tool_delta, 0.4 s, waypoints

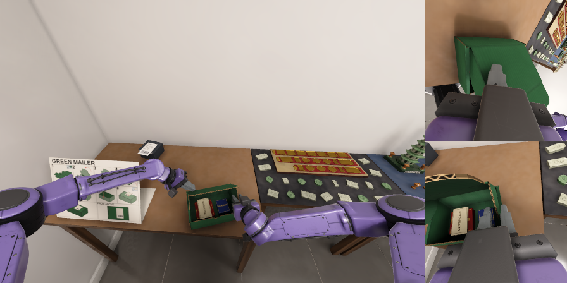R 110 628 372, -17 56 81, 98 1 20, 20. L -96 618 422, 63 77 14, 75 -64 16, 0. Base. Camera 764, 0 63 78, 100 0 0

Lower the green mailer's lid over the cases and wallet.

R524503446509492483512 L499499500500500500501 B500500500
